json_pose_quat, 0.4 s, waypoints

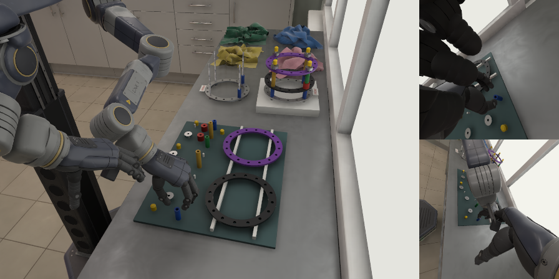R 366 -375 217, 0 0 -100, 57 82 0, 96, tips 15 -12 123, 21 106 124, 4 106 125, -13 107 122, -28 104 102. L 454 -268 73, 0 0 -100, -100 -9 0, 27, tips 15 -26 124, 24 -68 126, 6 -68 126, -10 -40 66, -22 -39 59. Base. Camera 675 -721 641, -22 76 -62, 97 24 -4
{"right": {"position": [0.366, -0.375, 0.217], "rotation": [0.001, -0.298, -0.955, 0.000], "gripper": 0.096, "thumb": [0.015, -0.012, 0.123], "index": [0.021, 0.106, 0.124], "middle": [0.004, 0.106, 0.125], "ring": [-0.013, 0.107, 0.122], "little": [-0.028, 0.104, 0.102]}, "left": {"position": [0.454, -0.268, 0.073], "rotation": [0.002, -0.737, 0.676, 0.001], "gripper": 0.027, "thumb": [0.015, -0.026, 0.124], "index": [0.024, -0.068, 0.126], "middle": [0.006, -0.068, 0.126], "ring": [-0.010, -0.040, 0.066], "little": [-0.022, -0.039, 0.059]}, "base": [0.000, 0.000, 0.000]}

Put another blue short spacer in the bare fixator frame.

{"left": {"position": [0.452, -0.266, 0.040], "rotation": [0.002, -0.734, 0.679, 0.000], "thumb": [0.016, -0.027, 0.125], "index": [0.024, -0.067, 0.126], "ring": [-0.010, -0.040, 0.065], "little": [-0.021, -0.039, 0.059]}}
